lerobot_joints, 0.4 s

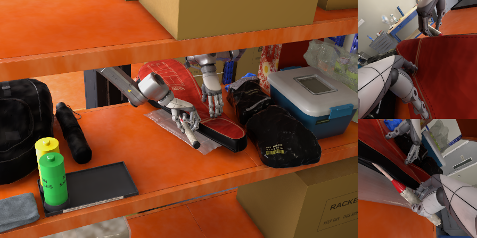R joints 101 68 -130 109 8 -2 70, 656 -208 72, 29 -5 -95, 44 90 9, 19, tips 17 41 134, 26 76 135, 7 76 135, -11 46 60. L joints 55 36 -61 123 35 -85 62, 581 9 50, 1 0 -100, -90 43 -1, 104, tips 8 14 131, 25 -113 135, 7 -114 136, -11 -113 131. Torso joints 691. Base. Camera 1613 -1273 1064, -57 61 -55, 70 71 5
{"right_j1.pos": 101.4, "right_j2.pos": 68.4, "right_j3.pos": -129.8, "right_j4.pos": 109.3, "right_j5.pos": 8.4, "right_j6.pos": -2.1, "right_j7.pos": 69.9, "right_grip.pos": 18, "right_thumb_x.pos": 17.0, "right_thumb_y.pos": 40.7, "right_thumb_z.pos": 133.7, "right_index_x.pos": 25.8, "right_index_y.pos": 75.9, "right_index_z.pos": 135.4, "right_middle_x.pos": 7.0, "right_middle_y.pos": 75.7, "right_middle_z.pos": 135.3, "right_ring_x.pos": -10.7, "right_ring_y.pos": 46.4, "right_ring_z.pos": 59.9, "left_j1.pos": 55.3, "left_j2.pos": 36.0, "left_j3.pos": -60.5, "left_j4.pos": 123.3, "left_j5.pos": 34.9, "left_j6.pos": -85.3, "left_j7.pos": 61.7, "left_grip.pos": 100, "left_thumb_x.pos": 8.3, "left_thumb_y.pos": 14.0, "left_thumb_z.pos": 131.3, "left_index_x.pos": 24.8, "left_index_y.pos": -113.2, "left_index_z.pos": 134.6, "left_middle_x.pos": 6.5, "left_middle_y.pos": -113.6, "left_middle_z.pos": 135.6, "left_ring_x.pos": -11.4, "left_ring_y.pos": -113.3, "left_ring_z.pos": 130.8, "t1.pos": 690.6, "forward.pos": 0.0, "left.pos": 0.0, "turn_left.pos": 0.0}

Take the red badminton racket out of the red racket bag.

{"right_j1.pos": 102.1, "right_j2.pos": 69.2, "right_j3.pos": -130.0, "right_j4.pos": 113.5, "right_j5.pos": 9.1, "right_j6.pos": -9.1, "right_j7.pos": 72.5, "right_grip.pos": 4, "right_thumb_x.pos": 23.0, "right_thumb_y.pos": 82.7, "right_thumb_z.pos": 109.7, "right_index_x.pos": 22.6, "right_index_y.pos": 53.0, "right_index_z.pos": 127.5, "right_middle_x.pos": 6.0, "right_middle_y.pos": 53.8, "right_middle_z.pos": 125.8, "right_ring_x.pos": -10.6, "right_ring_y.pos": 45.6, "right_ring_z.pos": 60.6, "left_j1.pos": 55.3, "left_j2.pos": 38.0, "left_j3.pos": -60.0, "left_j4.pos": 121.1, "left_j5.pos": 38.7, "left_j6.pos": -79.8, "left_j7.pos": 54.6, "left_grip.pos": 74, "left_thumb_x.pos": 6.0, "left_thumb_y.pos": -11.6, "left_thumb_z.pos": 137.2, "left_index_x.pos": 23.8, "left_index_y.pos": -87.7, "left_index_z.pos": 139.7, "left_middle_x.pos": 6.4, "left_middle_y.pos": -98.4, "left_middle_z.pos": 136.4, "left_ring_x.pos": -11.3, "left_ring_y.pos": -107.1, "left_ring_z.pos": 131.0, "t1.pos": 690.0, "forward.pos": 0.0, "left.pos": -0.1, "turn_left.pos": 0.0}
